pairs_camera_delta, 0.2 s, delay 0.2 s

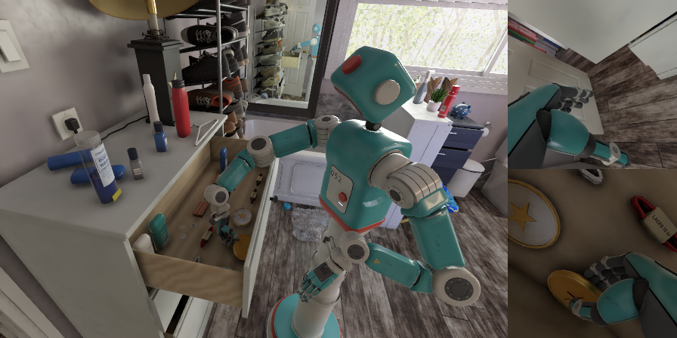R -63 232 743, 70 71 -7, -54 60 59, 26, tips 10 13 82, 14 49 83, 2 49 83, -8 49 81, -19 51 72. L 154 312 613, -5 84 55, 92 -17 34, 63, tips 10 8 81, 14 -69 82, 3 -70 83, -8 -70 80, -19 -69 68. Camera 649, 5 -84 -55

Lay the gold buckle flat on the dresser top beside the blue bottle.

R: position x=+5 y=+1 z=+3 rotation rx=+1.0 ry=-1.0 rz=+1.6 grip=-1 thumb thumb_x=+0 thumb_y=+0 thumb_z=+0 middle middle_x=+0 middle_y=+0 middle_z=+0 ring ring_x=+0 ring_y=+0 ring_z=+0 little little_x=+0 little_y=+0 little_z=+0 | L: position x=+0 y=+0 z=+0
